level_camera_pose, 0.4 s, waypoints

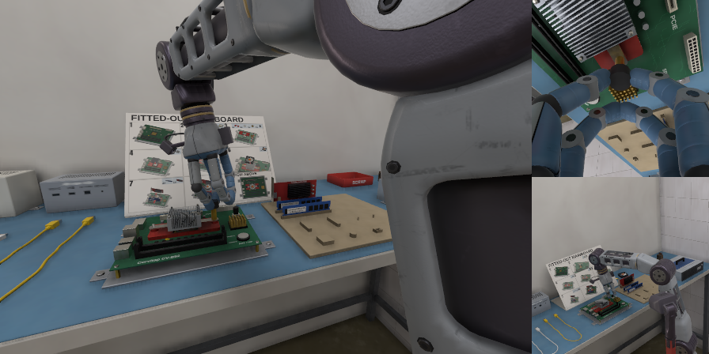R -91 134 400, 21 98 -2, 11 -1 99, 14, tips 19 -15 146, 18 15 146, -18 4 145, -18 -5 145. Base. Head -19 12. Camera 214, 0 22 98, 100 0 0
R477533350521598498511499599014t500500500i500500500m500500500r500500500 B500500500 E500500

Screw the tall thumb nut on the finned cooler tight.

R477533349519598492542499591000t500534479i500454466m500459465r500541464
